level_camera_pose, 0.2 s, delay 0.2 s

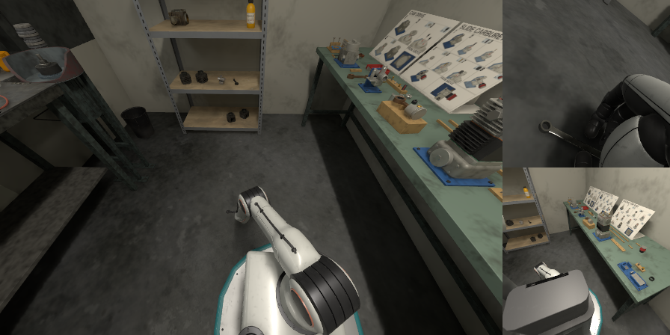R -29 1236 598, 2 100 5, 28 -6 96, 10, tips 24 45 155, 25 90 157, 9 61 106, -14 57 94, -30 55 85. Base. Head 3 49. Camera 1234, 0 76 65, 100 0 0
R493809400502600505528494596010t500500500i500500500m500500500r500500500l500500500 B500500500 E500500

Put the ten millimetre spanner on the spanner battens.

R493809399502600505528494596003t500504500i500494500 E501500
